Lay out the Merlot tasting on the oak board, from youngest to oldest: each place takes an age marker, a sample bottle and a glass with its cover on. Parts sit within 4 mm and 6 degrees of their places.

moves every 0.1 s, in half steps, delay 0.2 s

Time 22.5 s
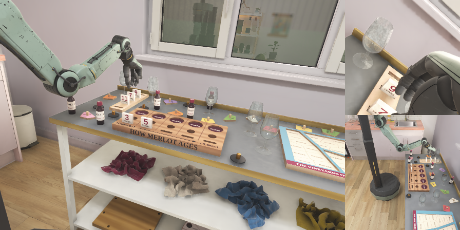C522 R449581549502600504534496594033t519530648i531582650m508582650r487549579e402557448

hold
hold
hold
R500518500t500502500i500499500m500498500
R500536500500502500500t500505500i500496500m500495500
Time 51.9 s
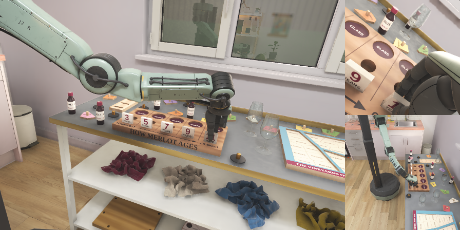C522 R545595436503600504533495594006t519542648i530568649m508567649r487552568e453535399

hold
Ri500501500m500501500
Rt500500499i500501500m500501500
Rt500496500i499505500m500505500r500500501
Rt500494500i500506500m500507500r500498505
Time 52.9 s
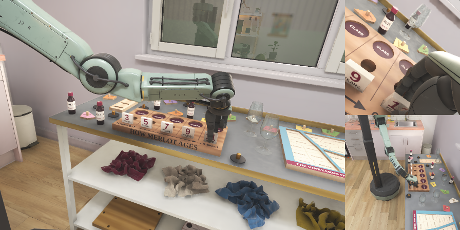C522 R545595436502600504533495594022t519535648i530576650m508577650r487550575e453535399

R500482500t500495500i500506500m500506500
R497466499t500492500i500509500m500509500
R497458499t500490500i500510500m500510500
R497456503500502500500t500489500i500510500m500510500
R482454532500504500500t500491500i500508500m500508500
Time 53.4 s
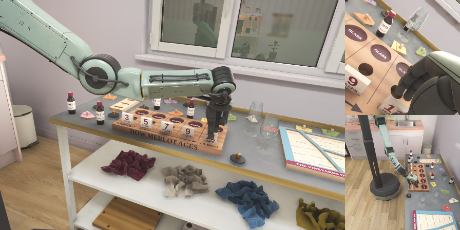C522 R545590436503600504533495594036t519529648i530584650m508584650r487548580e453535399

R464456563500506500500
R452466582498508501500
R448478588499508503500
R446484591501508502500
R448486590501510502500
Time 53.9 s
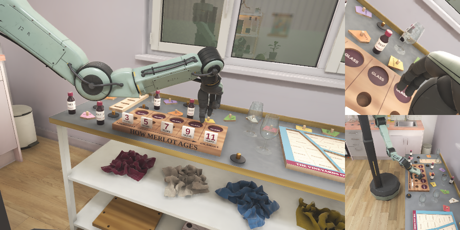C522 R537579450503600503538496592056t519519648i530593650m508594650r487549580e447542405

R446488591499510503500
R446490589498510501500
R448490588498510501500
R448490588501510502500
R448488590501510502500
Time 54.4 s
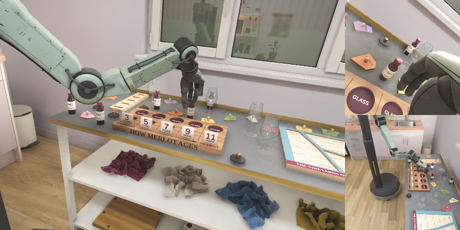C522 R522575475502600502547497588056t519518648i530593650m508594650r487549580e437550417

R448490590499510503500
R446490591498510501500
R446488589500510500500
R448490588500510500500
R448492590500510500500
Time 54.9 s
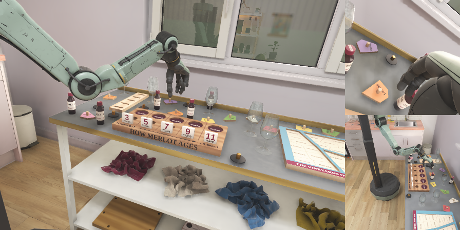C522 R508572500501600501556499583056t519518648i530593650m508594650r487549580e429551430

R448494588501508502500
R448496588501506502500
R453500580500506500500
R459506567500506500500
R473512547
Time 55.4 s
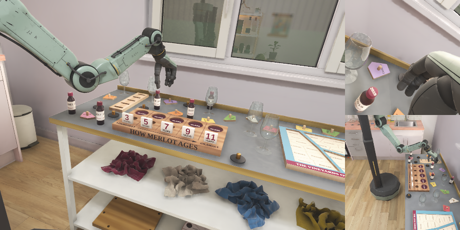C522 R493571525500600500563500578056t519518648i530593650m508594650r487549580e422549443

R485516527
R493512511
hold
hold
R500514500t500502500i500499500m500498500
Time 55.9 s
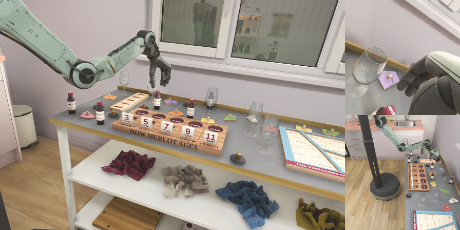C522 R488574534500600500564500577056t519518648i530593650m508594650r487549580e418548448

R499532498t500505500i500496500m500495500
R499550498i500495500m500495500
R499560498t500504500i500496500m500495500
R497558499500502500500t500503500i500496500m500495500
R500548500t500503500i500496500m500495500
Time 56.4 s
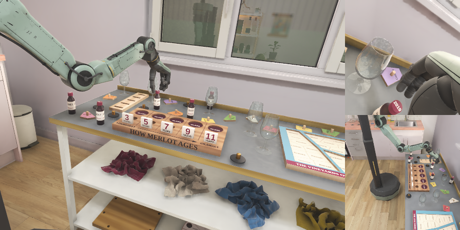C522 R488582534500600500564500577047t519523648i530589650m508589650r487549580e417550447

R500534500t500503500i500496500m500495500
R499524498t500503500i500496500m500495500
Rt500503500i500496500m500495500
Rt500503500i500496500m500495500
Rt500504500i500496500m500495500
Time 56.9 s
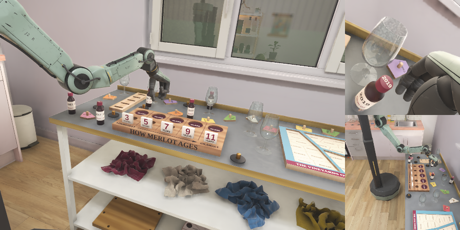C522 R487593533500600500565500576036t520527648i530583650m508581650r487549580e415552445

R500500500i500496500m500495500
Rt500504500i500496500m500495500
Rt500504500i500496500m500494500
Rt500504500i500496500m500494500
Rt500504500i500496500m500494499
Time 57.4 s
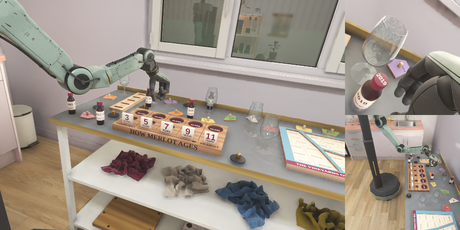C522 R488593534500600500565500576023t520532648i530576650m508573650r487549580e415552445

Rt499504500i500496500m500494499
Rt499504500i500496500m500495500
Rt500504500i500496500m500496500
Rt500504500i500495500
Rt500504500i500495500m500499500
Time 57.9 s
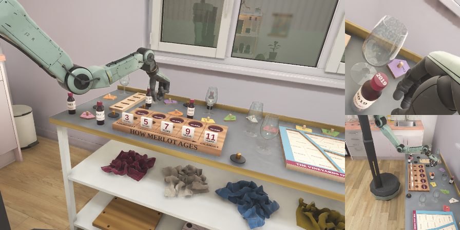C522 R488593534500600500565500576009t519538648i530570650m508563650r487549580e415552445

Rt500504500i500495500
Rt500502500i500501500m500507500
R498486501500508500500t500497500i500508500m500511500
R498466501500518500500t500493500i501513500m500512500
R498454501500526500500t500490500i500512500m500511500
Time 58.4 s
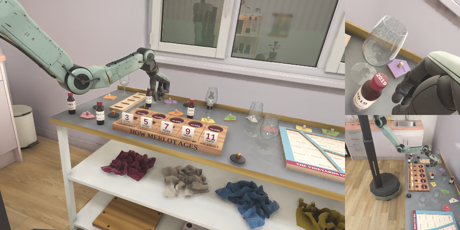C522 R488592533500600500565500576003t520543648i530566650m508566649r487549580e415552445

R496452501500532500500t500489500i500511500m500511500
R495456504500536500500t500489500i500510500m500511500
R493460505498538501500t500489500i500510500m500511500
R491462505498536501500t500489500i500510500m500511500
R488464509497536499500t500492500i500507500
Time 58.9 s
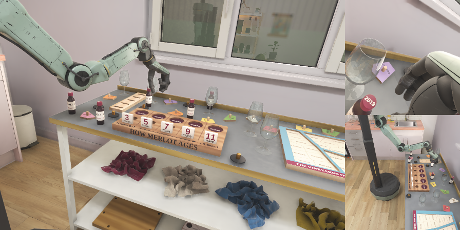C522 R487580534500600501584500554037t519528648i531585650m508585649r487549580e413551449

R483468511497536499500i500504500
R475472514500536500500
R468484518500536500500
R462496523498536501500
R465508522498530501500
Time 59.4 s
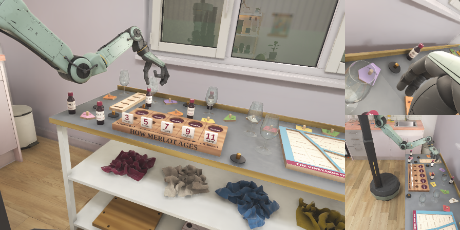C522 R482572537500600501598500521056t519519648i531593650m508594649r487549580e411546457

R474516516500522500500
R486514507500512500500
hold
hold
R501514502t500502500i500499500m500499500
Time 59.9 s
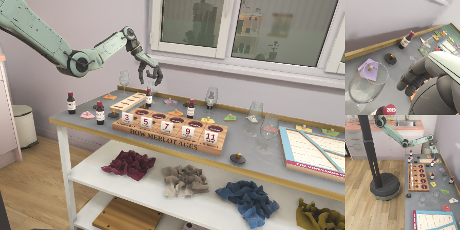C522 R475574541500600500600500499056t519519648i531593650m508594649r487549580e406542464

R501532502t500506500i500496500m500496500
R500550500i500495500m500495500
R500560500t500504500i500495500m500496500
R500558500t500504500i500495500m500496500
R498546501500498500500i500495500m500496500
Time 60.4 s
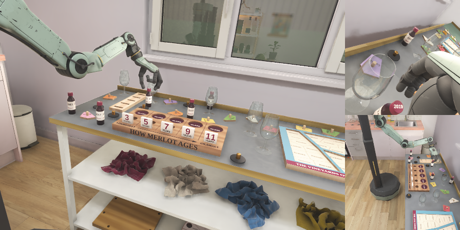C522 R475582541500600500600500499046t519524649i531589650m508590649r487549580e406543463

R498534501t500503500i500495500m500496500
R500524500t500503500i500495500m500496500
R499512498t500504500i500495500m500496500
Rt500504500i500495500m500496500
Rt500504500i500495500m500496500
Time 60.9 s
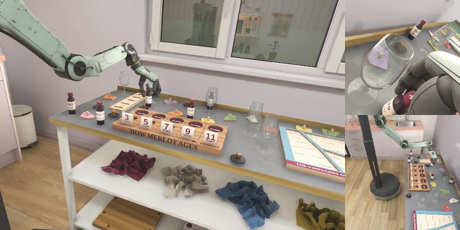C522 R475593541500600500600500500034t520529649i531581650m508583649r487549580e405545461

Rt500501500i500499500m500496500
Rt500499500m500496501
Rm500496501
Rt500508499i500495499m500499499r500500499
Rt501514497i499493498m500497497r500500496
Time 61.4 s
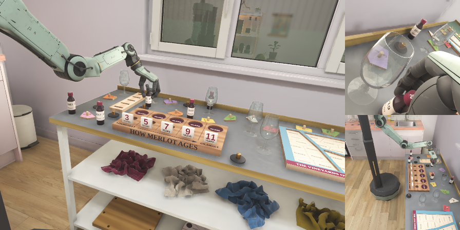C522 R475593541500600500600500500029t519530649i531578650m508578650r487549580e405545461

R500498500t501510498i499496499m500499498
R500486500t501510498i499495499m500497499r500500496
R500474500t501511497i499493498m500496498r500500497
R500472500t501512497i499492498m500495498r500500497
R501474497t502513497i499491498m499494498r500501497
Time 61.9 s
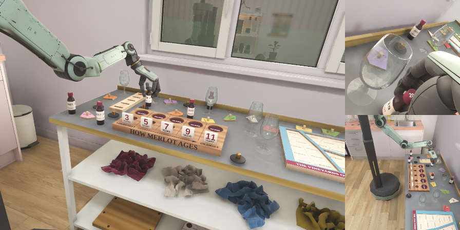C522 R475591541500600500600500500026t519532649i531578650m508578649r487549575e405545461

R504466482500498500500t502515497m499494498r500501497
R509456460500496500500t502517496i498490497m500493498r500501497
R515458432500494500500t502518496i498489497m500493498r500501497
R518466410500494500500
R516478400498494501500t502518495r500501498
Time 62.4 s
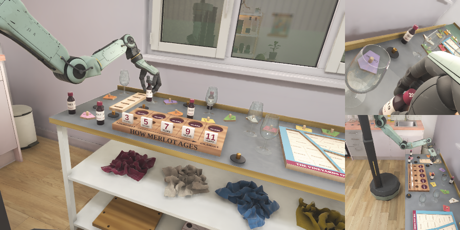C522 R476581535500600500600500503025t519533649i531577650m508577649r487550570e405547459

R511484398498494501500r500501499
R497486396498492501500
R483486397498492501500
R468486403500494500500
R456488405498494501500
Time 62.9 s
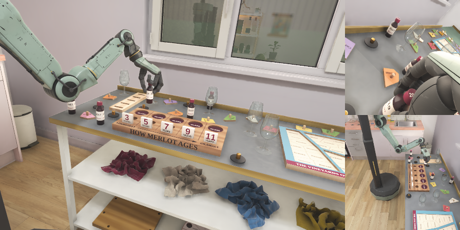C522 R478575507500600500600500510025t519533649i531577650m508577650r487551568e404559441

R450498408498494501500
R449510416499494503500
R462524439499494503500
R478532465
R491526486498498501500
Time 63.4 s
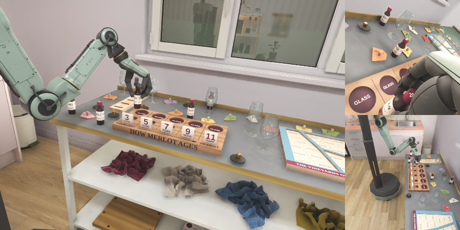C522 R466575483500600501599500515025t519533649i531577650m508577650r487551568e394570423

R499514496498498501500
R500514500
R499520498
R499514498
hold
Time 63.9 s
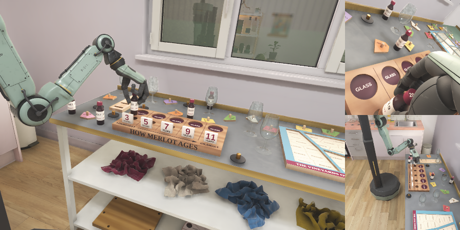C522 R464581480500600500598500518025t519533649i531577650m508577650r487551568e389573417

hold
R500506504
R498514505
R499516503
R500516500
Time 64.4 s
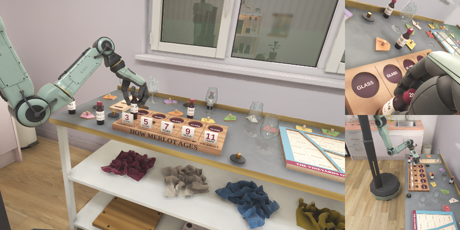C522 R464584480500600500598500517025t519533649i531577650m508577650r487551568e388573416

R499520498502500499500
R497522497506500498500
R497520497
R499516498504500499500
hold
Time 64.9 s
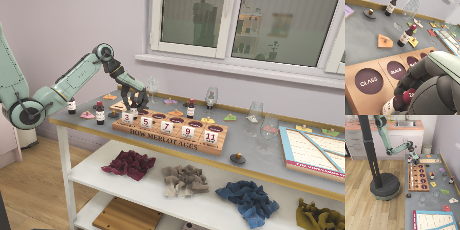C522 R464589480500600502598499518025t519533649i531577650m508577650r487551568e386574413

Rt503517495
hold
hold
Rt501509498i499494498m500496498
Rt499500500i500499500m500501500
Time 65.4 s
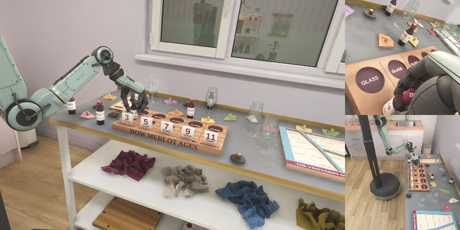C522 R464591480501600504598499517025t520533648i531577650m508577649r487551568e384575411

Ri500501500
R500498500t500499500i500501500m500501500
Ri500501500m500501500
Ri500501500m500501500
Rt500496500i500505500m500505500r500500501
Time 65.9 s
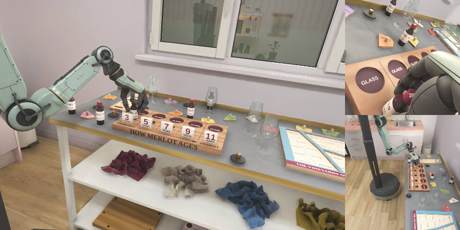C522 R464591480501600504598499517029t519531649i531579651m508579650r487551568e384575411

Rt501493500i500507500m500506500r500498506
Rt501495500r500499506
Rt500499500r500499507
R500496500m500501500r500499506
R499482498t500498500i499503499m500504500r500499505
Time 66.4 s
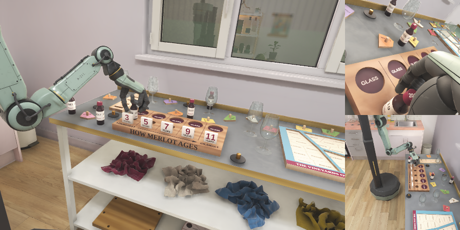C522 R464590480501600504598499517041t520525649i531586651m508585650r487550573e384575411

R499462498t500494500i499507499m500508500r500499503
R500436500t500493500i500507500m500507500
R498420501
R487430499498496501500t500498500
R470450494496492501500
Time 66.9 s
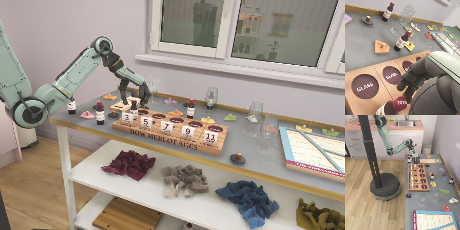C522 R464579480501600504598498517054t519520649i531593650m508593650r487548580e387574414

R441468490496490501500
R412480486498488501500
R399490480498486501500
R399500480496486501500
R411510484496488501500
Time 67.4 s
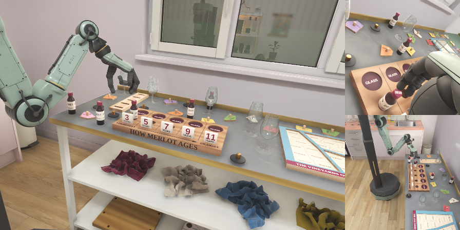C522 R448569477501600502597498526056t519518649i531594650m508594650r487548580e386573416

R425518488497492503500
R450522493499496503500
R475524496499496503500
R490516497
hold
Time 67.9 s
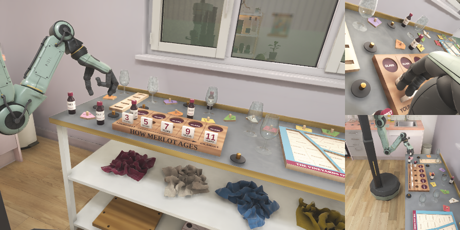C522 R428572473501600500594499534056t519518649i531594650m508594650r487548580e375576405

hold
hold
R500516500t500504500i500496500m500497500
R500534500t500506500i500494500m500495500
R500548500i500494500m500495500
R498558501t500504500i500494500m500495500
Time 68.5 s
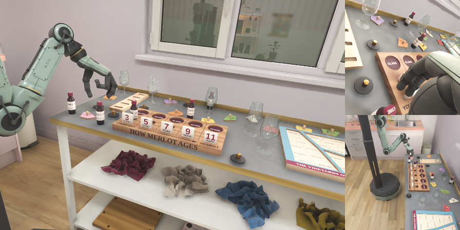C522 R428575473500600500594500534054t519519649i531593650m508593650r487548580e374577402

R498558501t500504500i500494500m500495500
R500548500t500504500i500494500m500495500
R500536500t500504500i500494500m500495500
R500524500t500504500i500494500m500495500
R500512500t500505500i500494500m500495500
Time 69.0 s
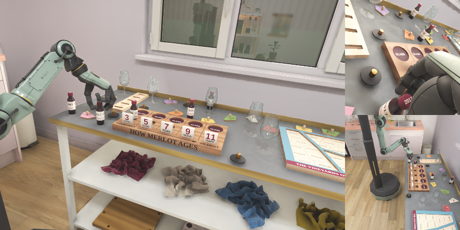C522 R427589473500600499594501534037t519527649i531582650m508584650r487548580e369577393

Rt500505500i500493500m500495500
Rt500500499i500499499m500495500
Rt501504499i499497499m500499500
Rt501512497i499494498m500497498r500500498
Rt502519496i499491498m500495497r500500496
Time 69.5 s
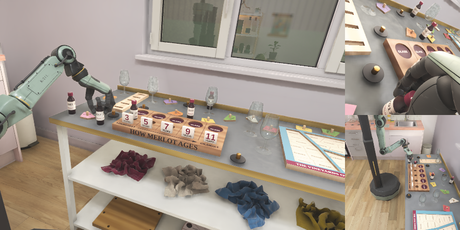C522 R428593473500600500594500534028t519530649i531576651m508577650r487548580e368577391

Rt501514497i499493498m500496498
Ri499492498m500495498r500500496
R500498500r500500497
R500486500r500500497
R500472500t502513497r500501497
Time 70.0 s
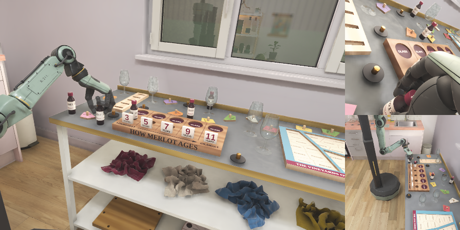C522 R427593473500600500594500534026t519532648i531575650m508578649r487548575e368577391

R500454500
R500450500t502514497r500501497
R500488500t502516496i498491497m499494497r500501497
R502522499500500500500t503518496i498490497m499493497
R509488495r500501498
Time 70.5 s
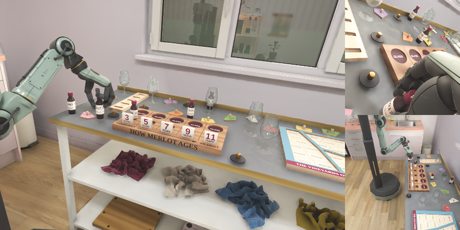C522 R427584473500600500594500534025t519532648i532575650m508578649r487549570e371577395

R520432490r499502499
R542418482
R566434471
R583458465
R594476465
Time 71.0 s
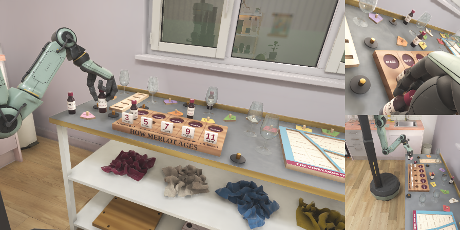C522 R433575471500600501594500535025t519532649i531575650m508577649r486552567e374577402

R600484475501500497500
R601488490
R601490507
R600492522
R596504534
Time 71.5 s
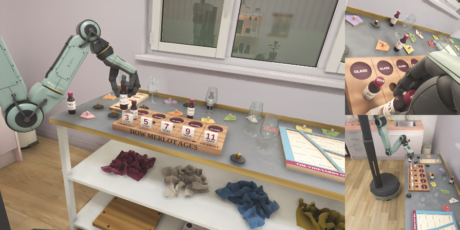C522 R458568464500600501594500535025t519532649i531575650m508577649r486552567e388574410

R586522536
R564554529
R539572519
R516528509
R501478504
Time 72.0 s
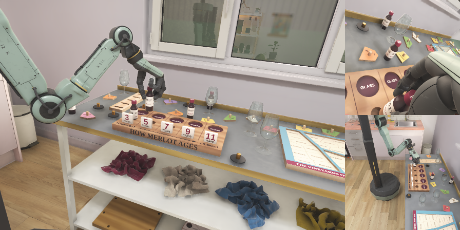C522 R483573471499600501594500535025t519532649i531575650m508577649r486552567e402569417

R499492503
R499534503
R498542501
R498530501
hold
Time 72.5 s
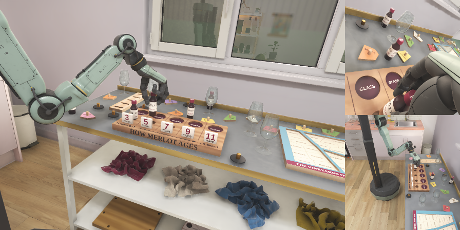C522 R485578472500600501594499535025t519532649i531575650m508577649r486552567e401570416

R498504501502500499500
R500500500
hold
hold
hold
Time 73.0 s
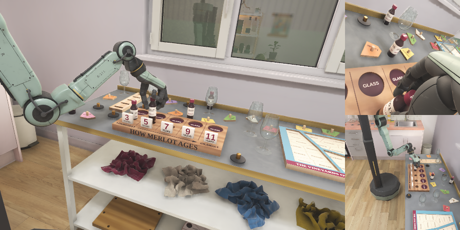C522 R485583472501600502594499535025t519532649i531575650m508577649r486552567e398571415

R498506501
R496514501
R497516499
R500516500
R500520500501500502500
R502524499
